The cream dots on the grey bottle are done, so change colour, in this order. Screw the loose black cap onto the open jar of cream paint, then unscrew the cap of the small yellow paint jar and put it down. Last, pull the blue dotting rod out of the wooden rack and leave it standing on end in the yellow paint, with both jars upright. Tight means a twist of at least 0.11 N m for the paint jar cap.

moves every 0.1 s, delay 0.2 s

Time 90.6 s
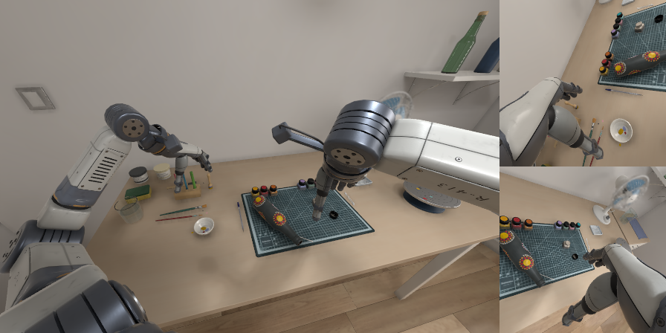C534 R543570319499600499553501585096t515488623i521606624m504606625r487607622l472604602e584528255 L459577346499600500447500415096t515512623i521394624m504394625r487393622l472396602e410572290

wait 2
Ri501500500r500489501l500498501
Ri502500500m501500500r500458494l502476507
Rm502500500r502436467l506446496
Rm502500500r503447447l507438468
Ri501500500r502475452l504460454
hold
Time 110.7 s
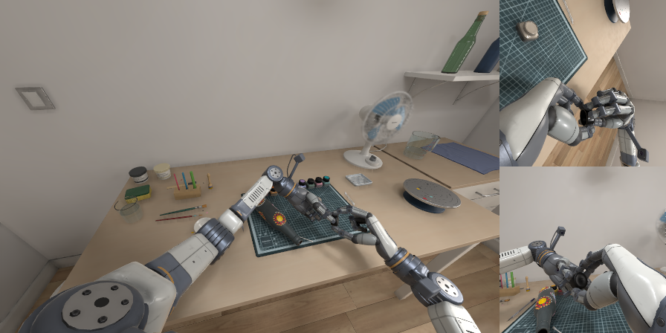C534 R564605328420534550517434573025t515528624i524569625m506567625r490541557l479540552e584605225 L563605331555510417442433453017t515477624i515435626m506456564r490457557l479459552e478595308

Rr499501499l500501499 Lt500504500i500496500
Lt500510500i500486499m500500502r500500502l500501502
Lt500512500i500485499m500499504r500500503
Lt500506500i500490499m500500506r500500504l500502505
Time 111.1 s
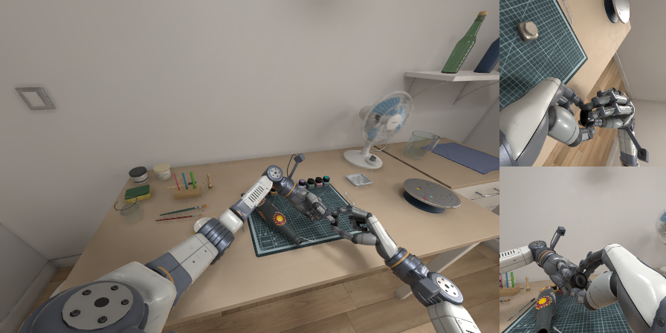C534 R564605328420534550517434573025t515528624i524569625m506566625r490541557l478541551e584605225 L563605331555510417442433453020t514479624i515433626m506455564r490457557l479459552e478595308

Lt500501500m500500506r500502506
Lm500501505l500501504
Lm500501504
Lr500500502l501500502
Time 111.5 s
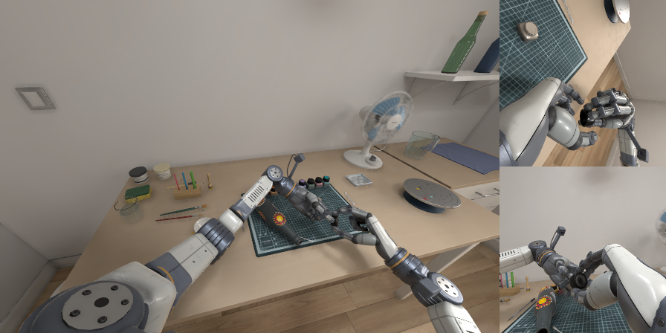C534 R564605328420534550517434573025t516528624i524569625m506566625r490542556l478542551e584605225 L563604331555510417442434453036t514488624i515419625m506455570r490458562l478461556e479595308

Lr500500501
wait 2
L499500501
R501500499 L497501502
R504498497 L494501506
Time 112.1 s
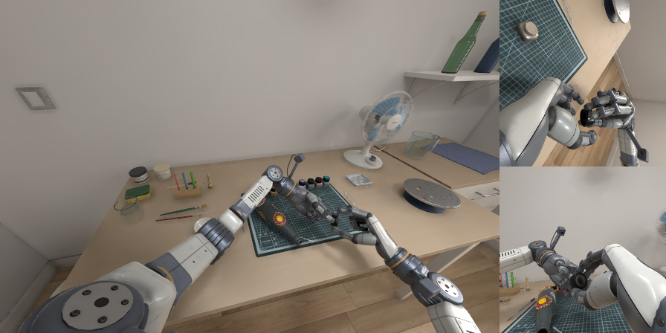C534 R564605328420534550517434573025t516528624i524569625m506566625r490542556l478542551e584605225 L563605331555510417442433453034t515487624i515419625m506456574r490459566l479461559e478595308

R509495494500499499500 L490502510
R512494491500496495500 L488502514501499500500
R512492489501492491500 L488503516503498500500
R509492488501488487500 L492503517506496501500
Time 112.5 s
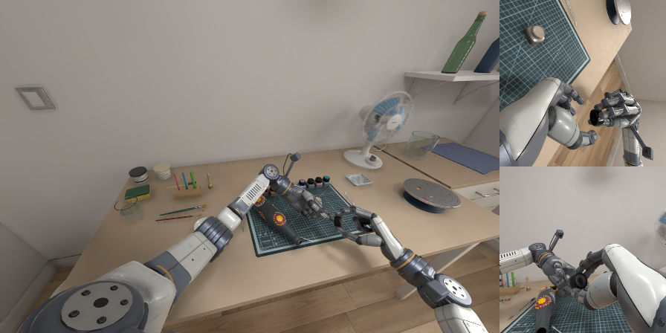C534 R567604326420535549515433573025t516528624i524568625m506566625r490542556l478542551e585604224 L560605334556510417442433453034t515487624i515419625m506456574r490459566l479461559e478594308

R506492488502485483500 L496505518509494502500
R504492489502484481500 L500505519512492502500
R503492490502483481500 L501506519513491502500
R503492489502483481500 L502506519513490502500
